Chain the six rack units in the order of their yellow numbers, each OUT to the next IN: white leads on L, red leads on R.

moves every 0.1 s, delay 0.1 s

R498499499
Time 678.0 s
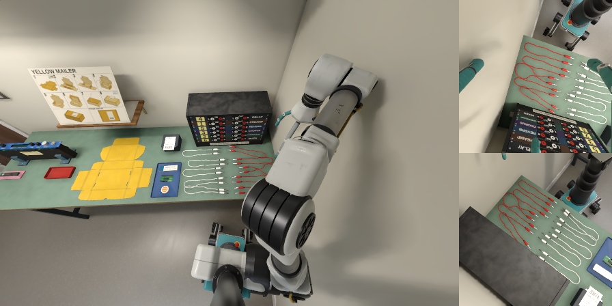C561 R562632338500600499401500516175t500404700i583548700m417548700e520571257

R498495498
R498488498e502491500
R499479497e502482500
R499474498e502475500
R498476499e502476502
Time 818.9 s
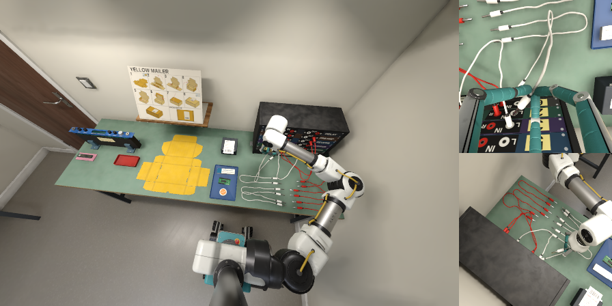C561 R559705367509599512427498568002t500487699i503501700m496502700e618651295

R545455509501462498500t500511497i485493494m517491493e516478478
R539469512501465498500t500507498i490495496m512493495
R529482512502471498500
R517491509502477498500
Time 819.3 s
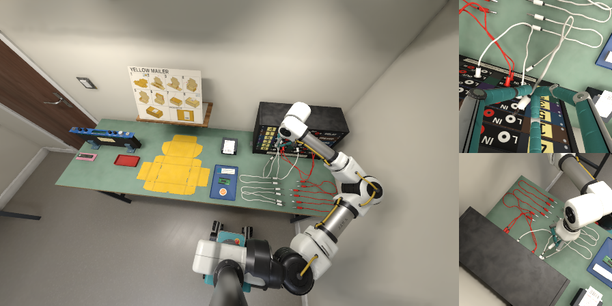C561 R572687369504599515406499533002t500487699i503501700m496502701e623642288

R509496506501484498500
Rt500509497i488494495m514492494
Rt500510497i487493494m516491493
Rt500507498i490495496m512493495
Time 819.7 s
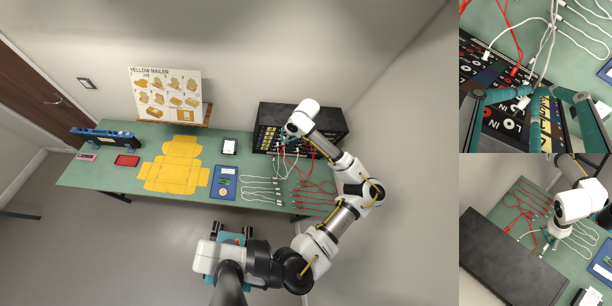C561 R579684372501599517400500508002t500487699i503501700m495502701e624642287

R498498499501500500500
hold
Rt500508497i489494495m513493494
Rt500509497i487494494m515492493
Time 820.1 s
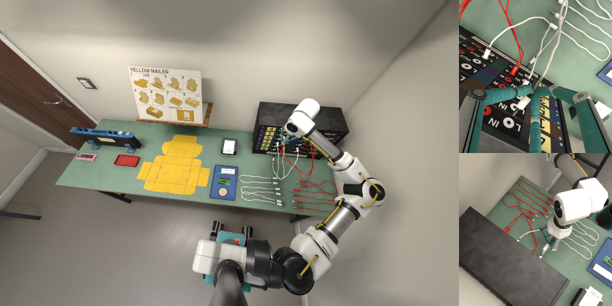C561 R579684373501598517400500507002t500487699i503501700m495502701e624643287

Rt500510497i486493494m516491493
Rt500509497i487494494m515492493
R499499499t500507498i490495496m512493495
hold
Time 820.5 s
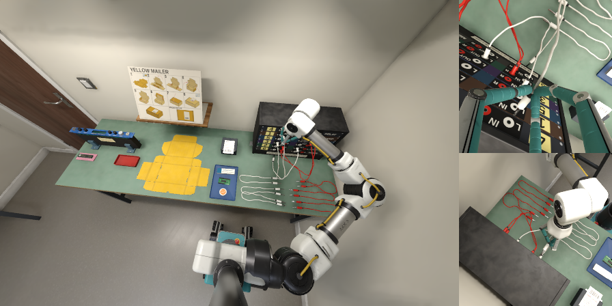C561 R578684373501598518400500507002t500487699i503501700m496502701e624643287

R499499500501500500500
R499500501504500500500t500508497i489494495m514492494
R500500502507500499500t500509497i487493494m515492493
R500500502509500499500t500510497i486493494m516491493
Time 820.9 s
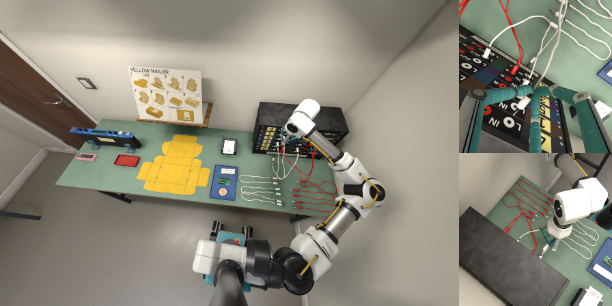C561 R579684373501598518400500507002t500487699i503501700m495502701e625643286

R500500503508500499500
R500499506t500507498i490495496m512493495
R500499509503500500500
R499499510
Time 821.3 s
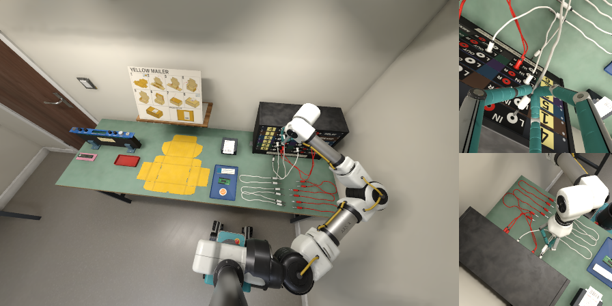C561 R579685375502596527400500507002t500487699i503501700m496502701e627644284

R499499508t500508497i489494495m514493494
R499498505t500509497i487494494m515492493
Rt500510497i486493494m516491493
R499498500t500511496i485492493m518490492
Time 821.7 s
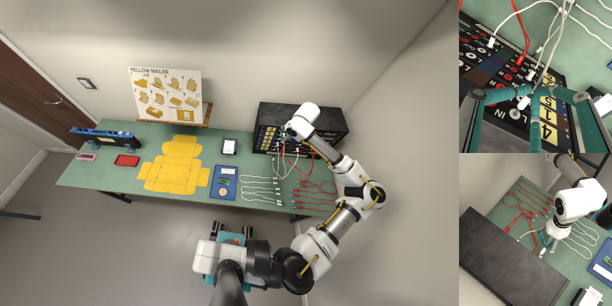C561 R579685378502596528400500507002t500487699i503501700m496502701e626645285

Rt500512496i484492493
hold
Rt500507498i489495496m513493495
R499499503i490495496m512493495
R500499507
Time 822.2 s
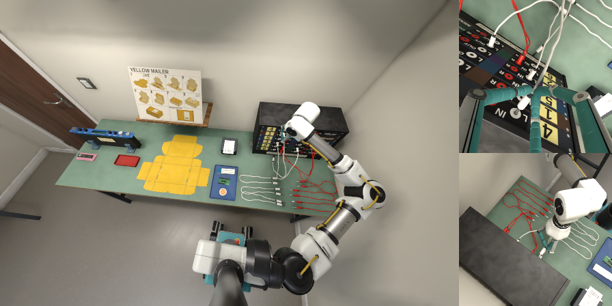C561 R579685378502596528400500507002t500487699i503501700m496502701e626645285

R500500507505501499500t500509497i488494495m514492494
R500500505512501499500t500510497i487493494m516491493
R499502500521501498500t500511496i485493493m517490492
R499502496528501498500t500512496i484492493m518490492e529519459
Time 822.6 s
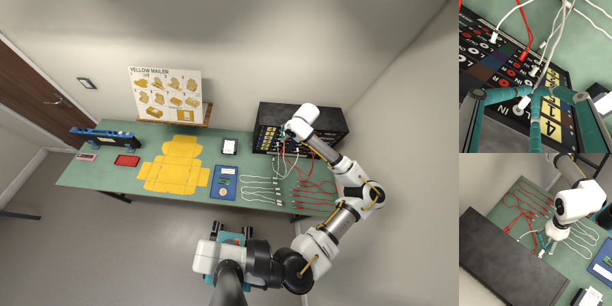C561 R580685380503595532400500508002t500487699i503501700m496502701e626646285

R498503494532501497500t500513496i483491492m519489491
R498504495534501497500t500514495i481490491m521488489
R497504495534500497500t500515495i480490491m522487489
R497505496535500497500t500516494i479489490m523486488
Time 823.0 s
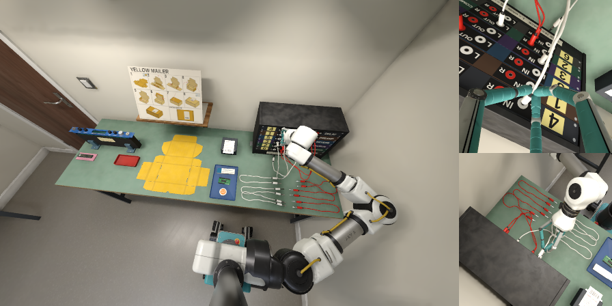C561 R580685381507580559400501510001t500488699i503501699m496503701e634651273

R497505496535500497500t500517494i477488489m524485487
R497505497535500497500t500515495i479489490m522485489
R497506498535500497500t500509497i486493494m515490493
R497506499534500497500t500506498i490495496m511492495
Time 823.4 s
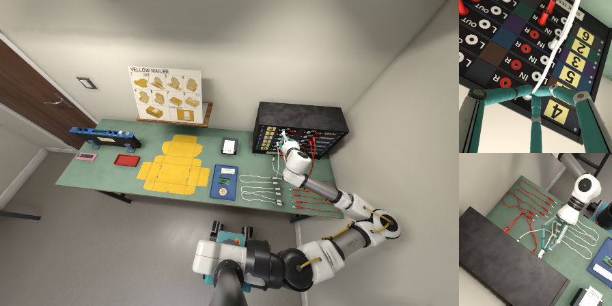C560 R580685382510549586401500511001t500488699i504501699m497503700e640662262

R497506499532500497500
R497506500527500497500
R497504503519500497500
R497501506t500508498i487494495m513492494
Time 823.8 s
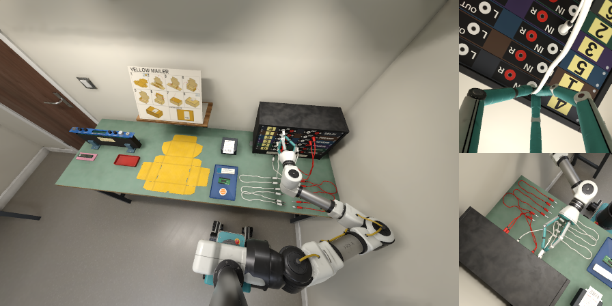C560 R580685382512522597401500512002t500488699i504501700m496503701e641673254

R498499509t500509497i486493494m515491493
R499499513t500510497i484492493m516490492e499498504
R501499515t500511497i483491493m518489492
R501498516t500512496i482490492m519489490
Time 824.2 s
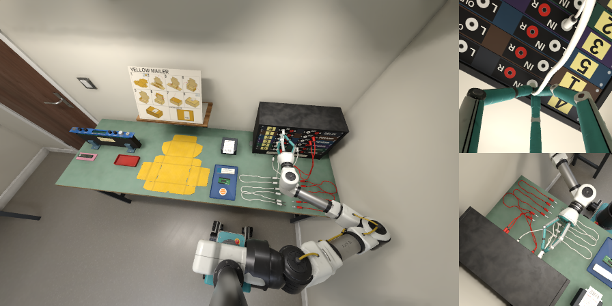C560 R580685383512513598401500512001t500488698i504501699m496503701e640676255

R501498514t500513496i481490491m520488490
R501498513t500514495i479489490m522487489
R502499513t500515495i478488490m522486489
R502499513t500516495i477487489m524485488
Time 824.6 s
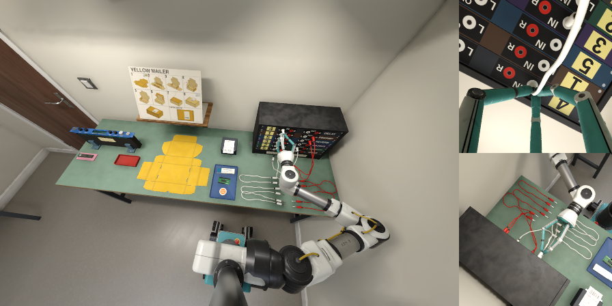C560 R580685386512513598401500512001t500488698i504502699m497503700e639676258

Rt500518495i475487489m525485487
Rt500519494i474486488m526484486
Rt500520493i473485486m527483485
Ri471484486m529482484
Rt500522492i470484485m530482483
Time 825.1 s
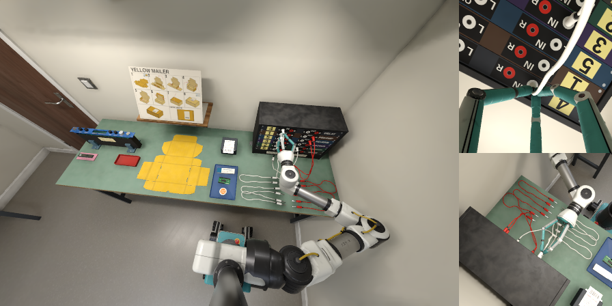C560 R580685386512513598401500512001t500488698i504502699m497503700e639676258

Ri469483484m531481482
R501499509t500521492i471484485m529482483
R500499503t500513496i484492492m515490491
R499498496499500500500t500502501i501501499m499500498
R497494489495500501500t500498502i508505501m491504500
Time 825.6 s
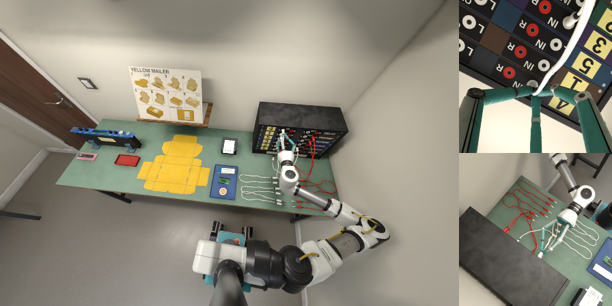C560 R580685386512513598401500512001t500489698i504502699m497503700e640676257

R493488484489500501500t500497502i509505501m491504500
R488480479482500502500t500497501i508504501
R481479480478502501500t500499500i502501500m498501500
R474487488477505497500
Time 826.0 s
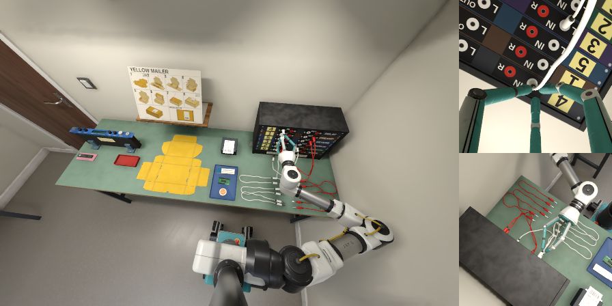C561 R579683381512522597401500512016t500486700i512507699m488507700e640672255

R467504499476508492500e476485564
R463523511475510489500e463490579
R463539516473511489500e454494581
R467553516471511491500e450498573
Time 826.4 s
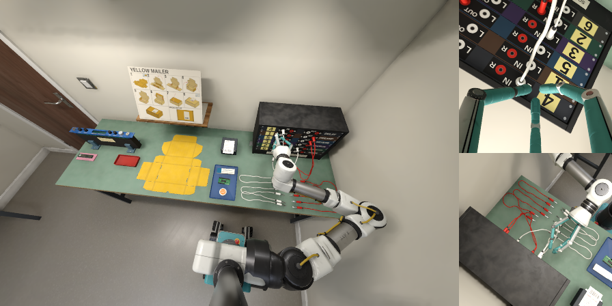C561 R571684379520545587402508518015t500486699i512507699m488507700e634667272

R475561512469512494500
R487566505468512497500
R499566499466512500500
R513565494464513503500
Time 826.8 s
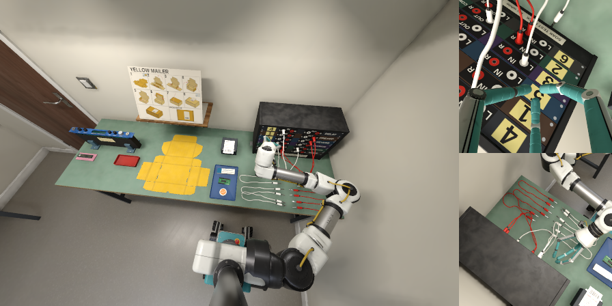C561 R564704382534568565406523525015t500486699i512507699m488507700e620667293

R521560494463513506500
R523554498464513508500e483505514
R518549501470511508500e485495514
R511550502481507506500e490501508
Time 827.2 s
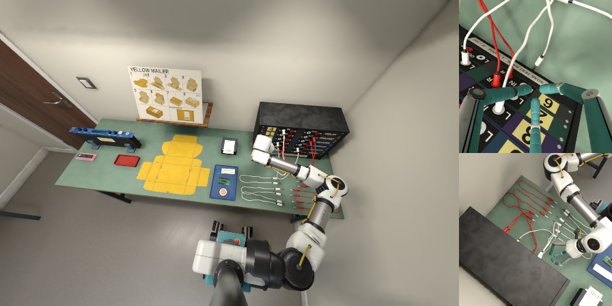C561 R570726378537588529408530527015t500486699i512507699m488507700e613670299

R507551501e495507503
R507550500
R510542502
R514528505
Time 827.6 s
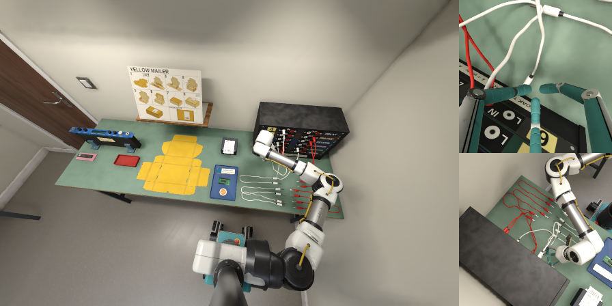C561 R574742378534594511409529528015t500486699i512507699m488507700e610671301

R515516506
R511506505
hold
hold
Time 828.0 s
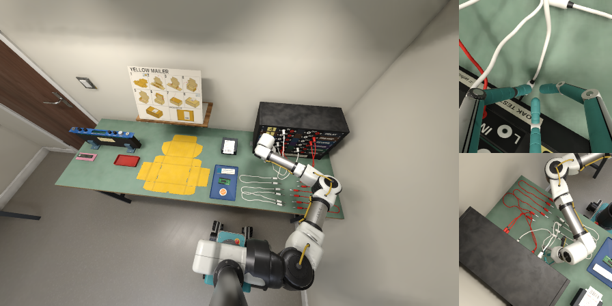C561 R578750379533594511409529528015t500486699i512507699m488507700e611674300

hold
hold
Rt500492500i495497500m505497500
hold
hold
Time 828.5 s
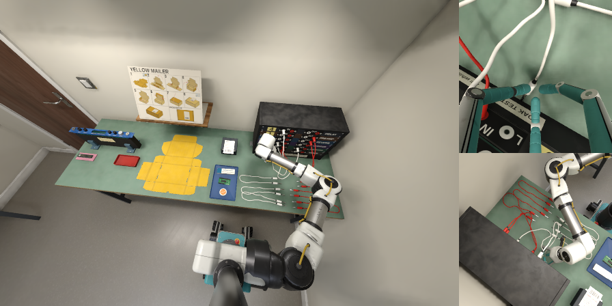C561 R578750380534594511409529528015t500484699i511506699m489506700e611674300

hold
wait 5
R499503496
R500508493
R501513491
